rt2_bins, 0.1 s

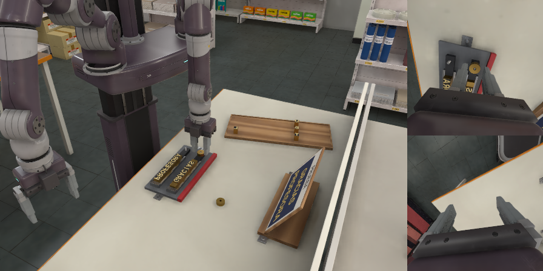R 293 -521 173, -1 1 -100, 0 100 1, 94. L 285 -15 48, 0 0 -100, 95 32 0, 35. Base. Camera 945 -686 751, -57 59 -57, 73 69 -2

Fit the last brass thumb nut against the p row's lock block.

0 128 128 128 128 128 128 0 130 126 133 128 128 133 142 128 128 128
